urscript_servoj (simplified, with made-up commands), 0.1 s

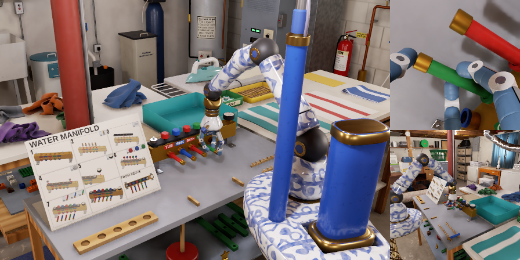R joints -23 37 1 99 0 45 0, 500 195 72, -1 0 -100, 91 41 -1, 38, tips 0 -55 147, 13 3 148, -13 3 148. Torso joints 579. Base. Camera -983 645 856, 88 -23 -41, -24 -97 2
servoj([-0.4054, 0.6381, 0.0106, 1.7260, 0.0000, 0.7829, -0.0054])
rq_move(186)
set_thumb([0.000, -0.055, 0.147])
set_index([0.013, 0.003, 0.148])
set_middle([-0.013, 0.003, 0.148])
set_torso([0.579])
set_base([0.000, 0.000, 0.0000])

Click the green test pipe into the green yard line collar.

servoj([-0.4047, 0.6480, 0.0107, 1.7042, -0.0001, 0.7937, -0.0061])
rq_move(212)
set_thumb([0.000, -0.053, 0.147])
set_index([-0.004, 0.000, 0.141])
set_middle([0.004, 0.000, 0.141])
